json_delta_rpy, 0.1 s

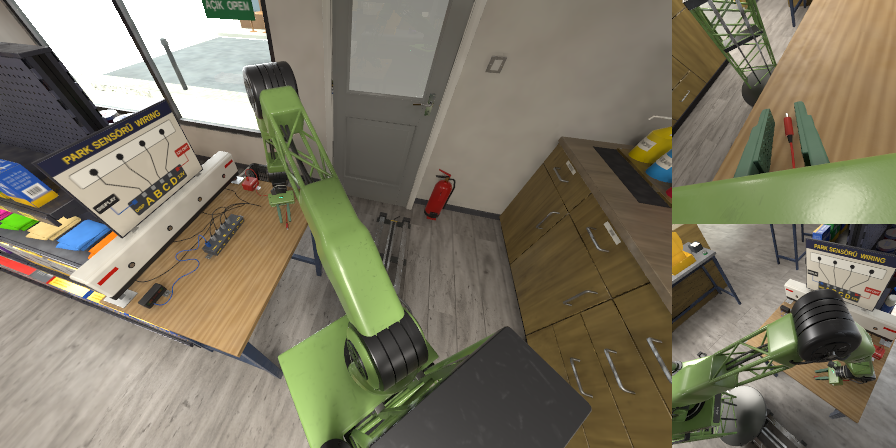R 696 13 889, -81 25 -53, 29 96 0, 27. Base. Camera 7 155 1652, 56 -33 -76, -51 -86 0

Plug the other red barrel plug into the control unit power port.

{"arm": {"position": {"x": 0.7, "y": -0.6, "z": -8.0}, "rotation": {"roll": 0.0, "pitch": 0.0, "yaw": -1.0}}}
